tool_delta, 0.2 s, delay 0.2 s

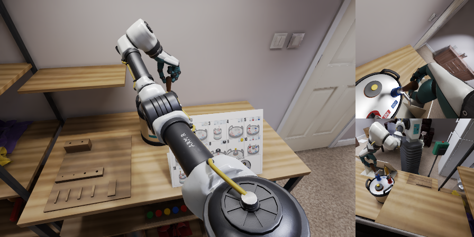R -34 345 695, 0 100 -1, 89 0 45, 20, tips 14 29 124, 24 64 126, 6 65 125, -10 43 56, -22 42 51. Base. Head -56 38. Camera 699, 1 63 78, 100 -2 0

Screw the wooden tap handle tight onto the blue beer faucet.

R498499499499499471508t501495500i500505500m500505500r500499501l500500500 B500500500
